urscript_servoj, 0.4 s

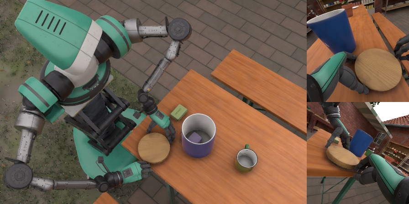R joints 95 61 -123 107 -152 -20 -132, 472 -92 16, 14 53 -84, 44 73 53, 4, tips 15 37 124, 21 56 126, 4 56 125, -12 57 122, -28 59 109. L joints -66 141 45 134 23 -64 146, 429 65 22, 11 -37 -92, -95 -31 1, 96, tips 15 12 123, 21 -106 124, 4 -106 125, -13 -107 122, -28 -105 102. Torso joints 194. Camera 901 -324 1446, -38 31 -87, 75 65 -9
servoj([1.6657, 1.0695, -2.1451, 1.8626, -2.6602, -0.3426, -2.3111]) # right
rq_move(245) # right
set_thumb([0.015, 0.037, 0.124]) # right
set_index([0.021, 0.056, 0.126]) # right
set_middle([0.004, 0.056, 0.125]) # right
set_ring([-0.012, 0.057, 0.122]) # right
set_little([-0.028, 0.059, 0.109]) # right
servoj([-1.1482, 2.4529, 0.7928, 2.3312, 0.4016, -1.1147, 2.5504]) # left
rq_move(0) # left
set_thumb([0.015, 0.012, 0.123]) # left
set_index([0.021, -0.106, 0.124]) # left
set_middle([0.004, -0.106, 0.125]) # left
set_ring([-0.013, -0.107, 0.122]) # left
set_little([-0.028, -0.105, 0.102]) # left
set_torso([0.194])

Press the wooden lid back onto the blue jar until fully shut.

servoj([1.6314, 1.0599, -2.1073, 1.8840, -2.6389, -0.3034, -2.3404]) # right
rq_move(244) # right
set_index([0.021, 0.057, 0.126]) # right
set_middle([0.004, 0.057, 0.125]) # right
set_ring([-0.012, 0.058, 0.122]) # right
servoj([-1.1679, 2.4903, 0.8188, 2.3060, 0.4148, -1.1294, 2.5661]) # left
set_middle([0.004, -0.107, 0.125]) # left
set_little([-0.028, -0.104, 0.103]) # left
